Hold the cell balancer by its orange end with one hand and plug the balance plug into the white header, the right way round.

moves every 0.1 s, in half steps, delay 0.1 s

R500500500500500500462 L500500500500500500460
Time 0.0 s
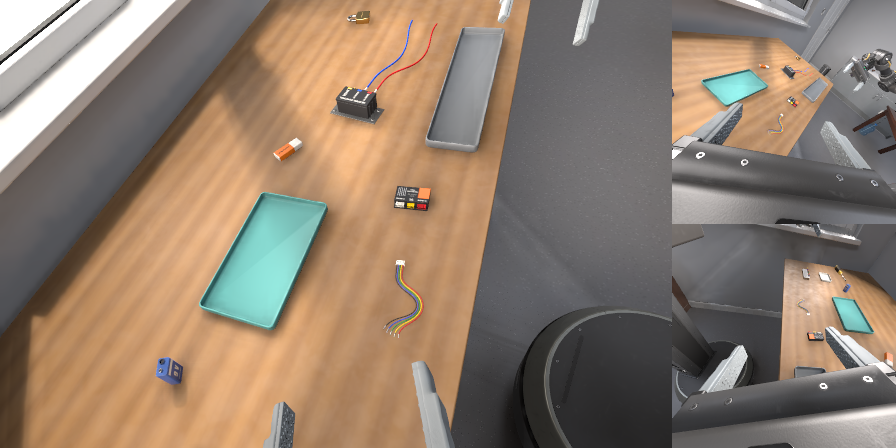C553 R559595393465545418408466520110e645576456 L485586266494535594595474516110e545582177

R492504494498508499500 L502506510495502502460
R480510486497518496500 L506518528487506503460
R469518476496528496500 L510528543478508505460
R462522472494536495500 L512534553472510506460
R459522471492538494500 L512536553470512507468e454428511
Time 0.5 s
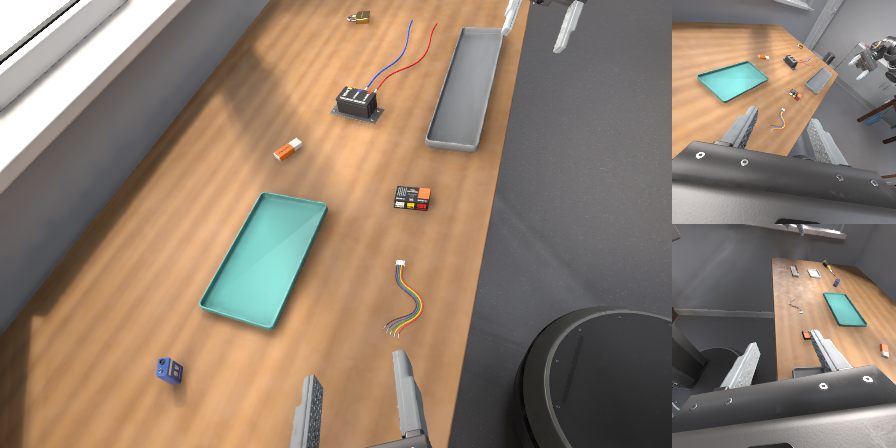C553 R555597390456545422411469533072e646580455 L486590272497544590597478514063e542578177

R461518474493536496500 L513534546473510505500e454454522
R465516476493532496500 L509530540478508505500
R469516478494530495500 L507528539478508505500
R464520473494536495500 L510532547472512506500
R457526470494544495500 L514540558467514508500e429522581
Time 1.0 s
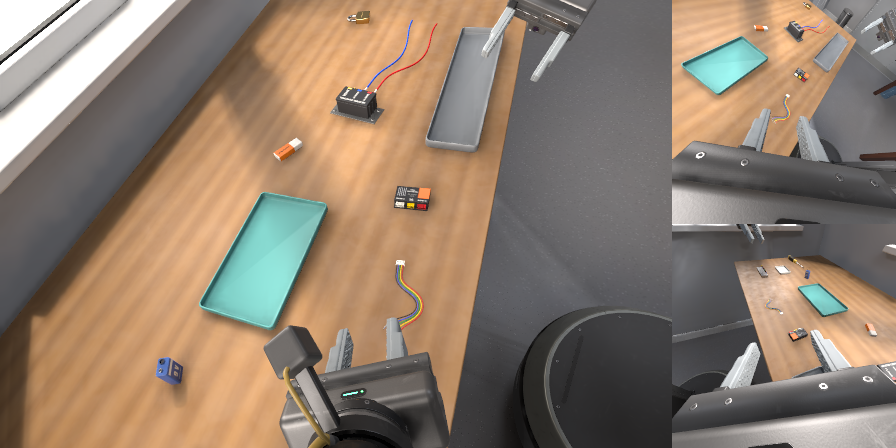C553 R545602384437543436423475559072e645588452 L489598283502563578598485510038e530570184

R452530465490548493500 L515544565464514509500e423506592
R451528464490548493500 L514544567462514508500e424492599
R451528464490548493500 L514544567462516508500e426480604
R452530465493550492500 L515544565462516508500e432462605
R454530466493550492500 L514542563462514508500e438446608
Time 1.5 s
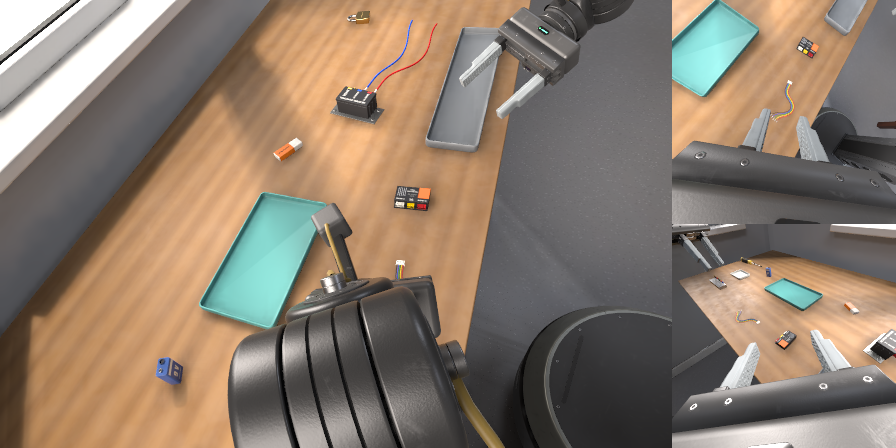C553 R533609375418543462452485586072e635600443 L492610299506584555600493500038e512572207

R454530466493550492500 L514540563462514508500e445436611
R454532466490550493500 L514544563462514508500e452438624
R454532466490550493500e436552413 L514544563462514508500e461440633
R458536463491548491500e434518436 L512548562462514508500e473448641
R460542464493548492500e415468469 L511550559464514509500e484458644
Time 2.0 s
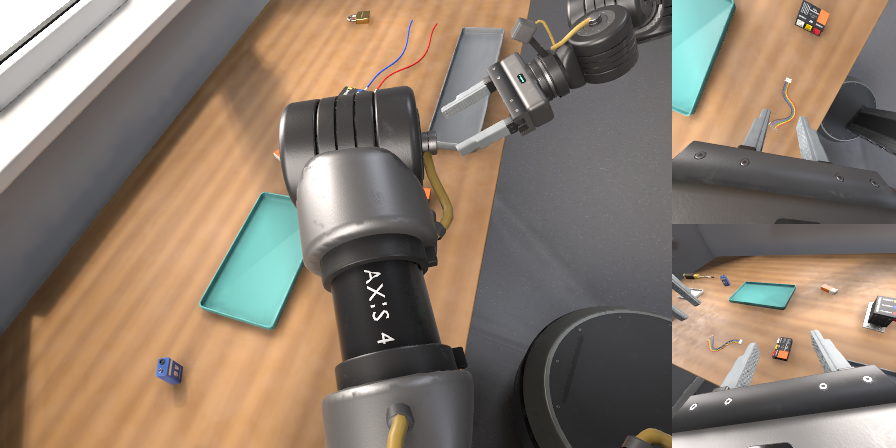C553 R522617367412547495491495600072e618613425 L496621315505597525599498489038e498558236

R464552469493544492500e402432485 L511558555467514508500e497470637
R466562474495542493500e436448493 L511566550470512507500e507480631
R473560482496530496500e425452472 L506564534479508505500e509488594
R487562487497520496500e444462477 L504556515e506498550
R493540492e464464491 L501536503e503500517
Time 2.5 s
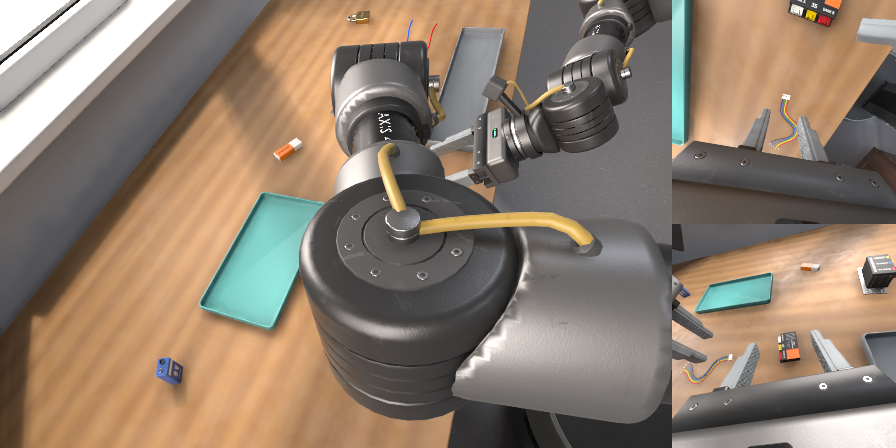C553 R514630360417553520524501597072e599604418 L498636327500600500598500479038e498551268

R501518498
L502502501
hold
hold
hold
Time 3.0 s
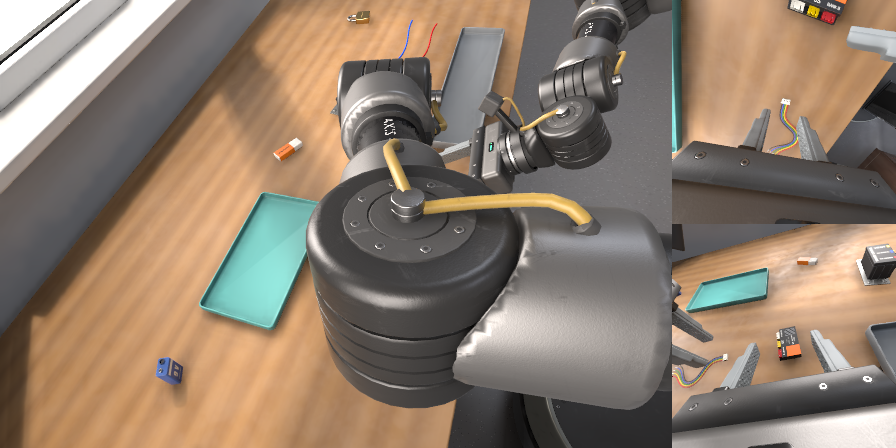C553 R514634360418553521525500597072e594599417 L498639327500600500598500479038e498551270

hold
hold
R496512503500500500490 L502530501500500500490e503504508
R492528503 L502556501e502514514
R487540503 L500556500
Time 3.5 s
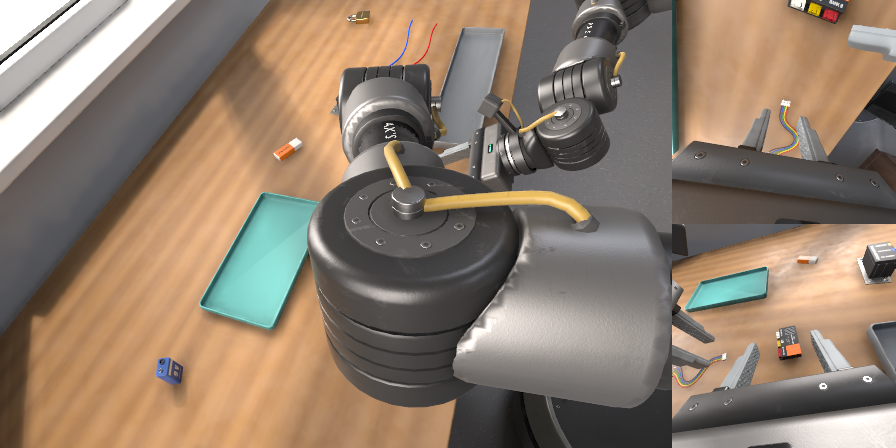C553 R514635360418553521525500597072e594599417 L498641327500600501598500479038e498551270

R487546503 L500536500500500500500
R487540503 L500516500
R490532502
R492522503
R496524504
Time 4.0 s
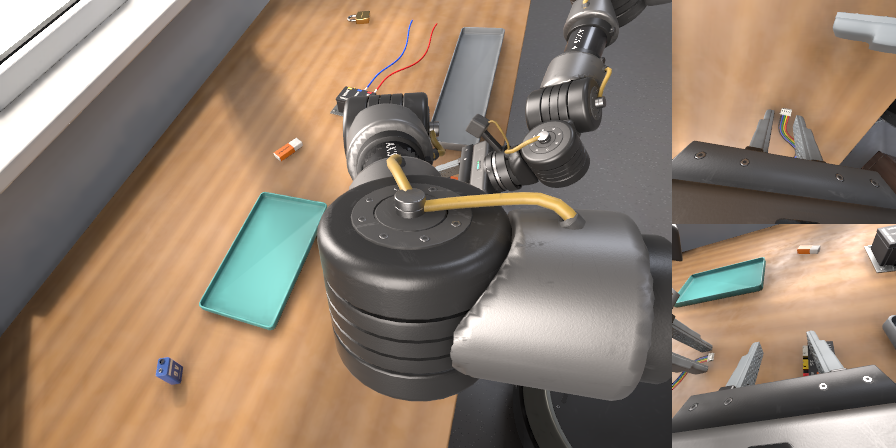C553 R510643361417552522526500597062e590595416 L498649327500600500598500479028e499554272

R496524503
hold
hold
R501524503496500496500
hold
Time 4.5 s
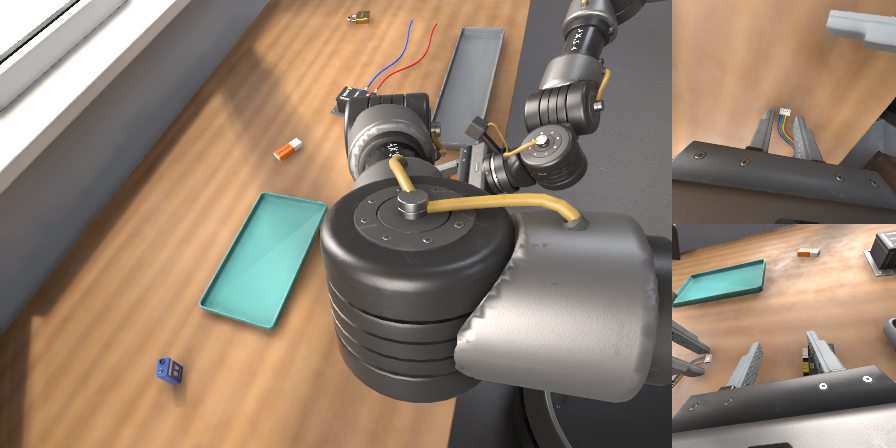C553 R509644361417551523526498597062e588593415 L498649327500600500598500479028e499555272

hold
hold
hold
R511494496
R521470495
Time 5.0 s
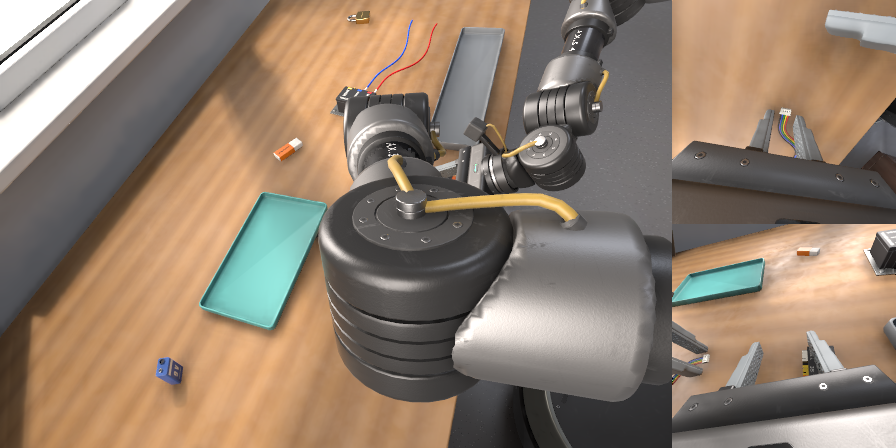C553 R509644361417551523526498597062e588593415 L498649327500600500598500479028e499554272

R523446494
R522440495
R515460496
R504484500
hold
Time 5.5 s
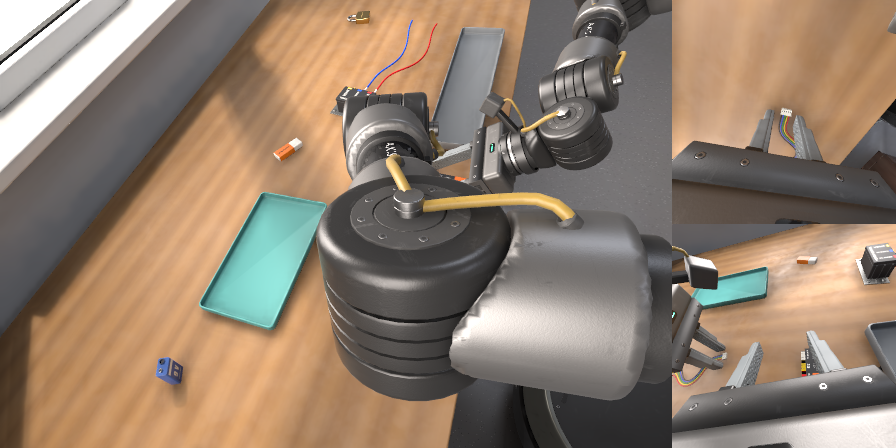C553 R514634360418553522525500597062e594599417 L498649327500600500598500479028e499554272

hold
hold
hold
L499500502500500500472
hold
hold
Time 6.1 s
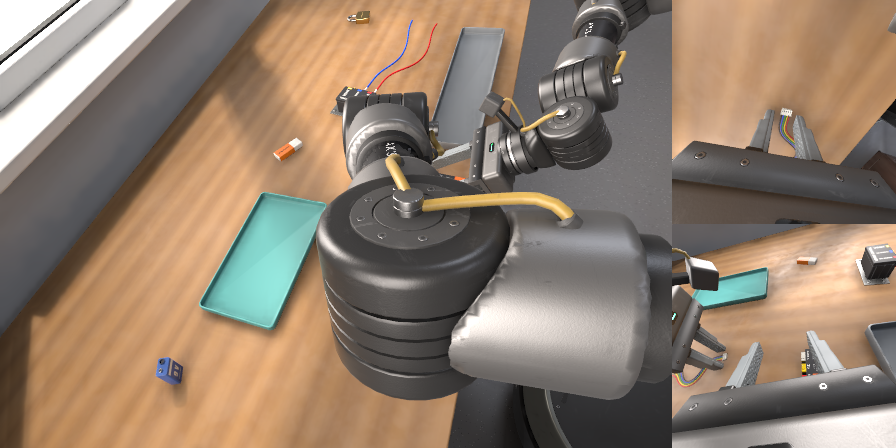C553 R514634360418553522525500597062e594599417 L498649327500600500598500479024e499554272

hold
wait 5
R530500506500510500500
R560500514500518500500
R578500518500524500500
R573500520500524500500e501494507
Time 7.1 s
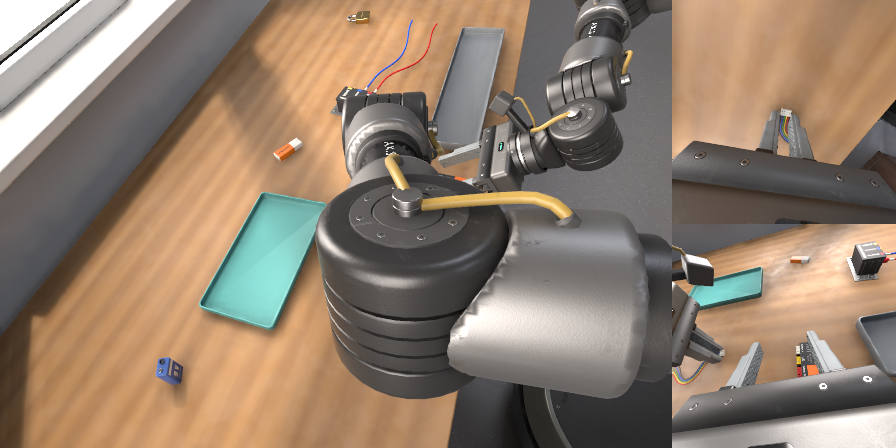C553 R519634361419553526531500595062e594599418 L498649327500600500598500479014e499554272

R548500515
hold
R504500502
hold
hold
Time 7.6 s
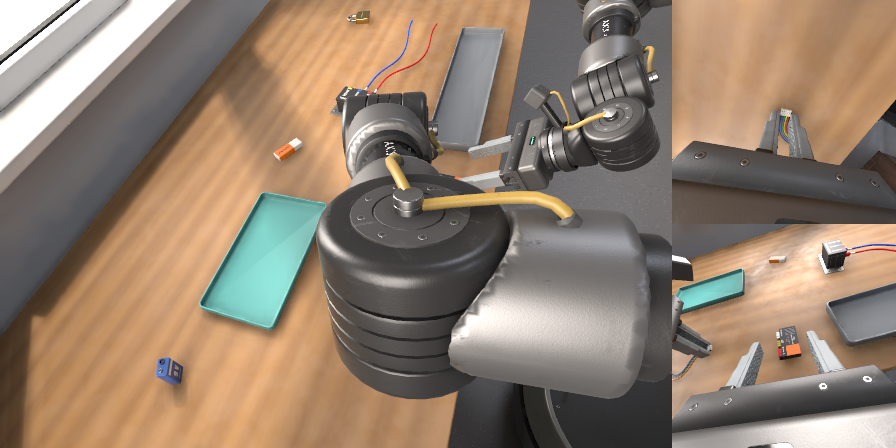C553 R529634364422553534541500591062e595598419 L498649327500600500598500479014e499554272

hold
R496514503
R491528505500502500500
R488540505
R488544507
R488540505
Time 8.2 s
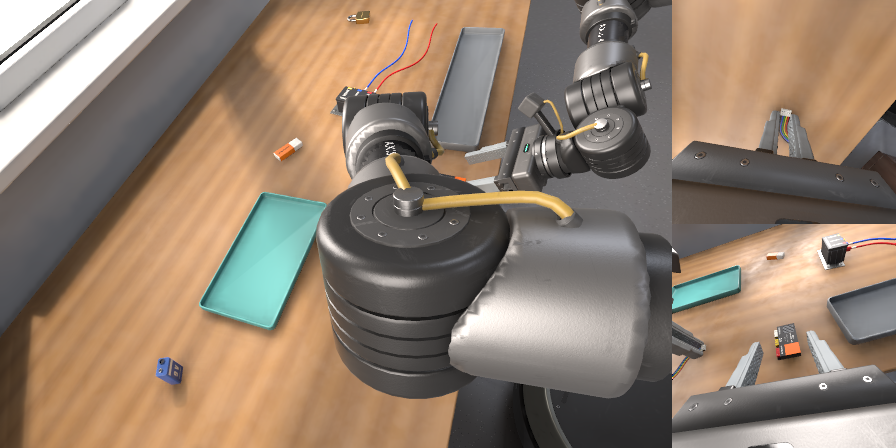C553 R528637365423553535542500591062e594597418 L498649327500600500598500479014e499554272

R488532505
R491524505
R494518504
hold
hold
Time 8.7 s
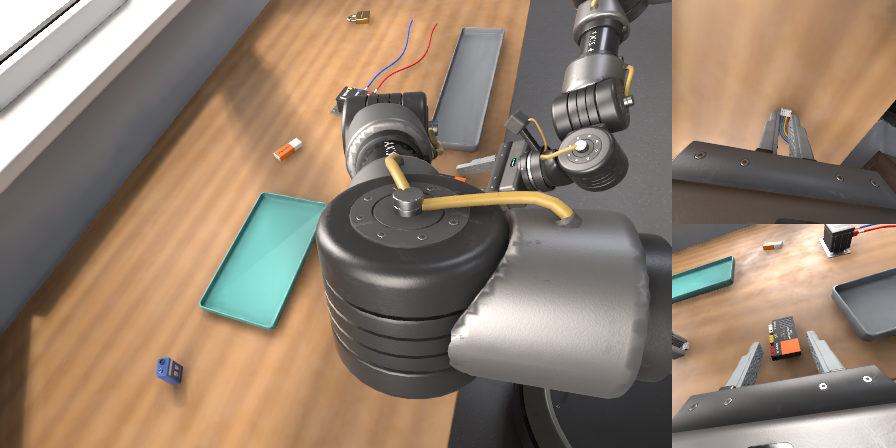C553 R525646366423553535542500591062e592596417 L498649327500600500598500479014e499554272

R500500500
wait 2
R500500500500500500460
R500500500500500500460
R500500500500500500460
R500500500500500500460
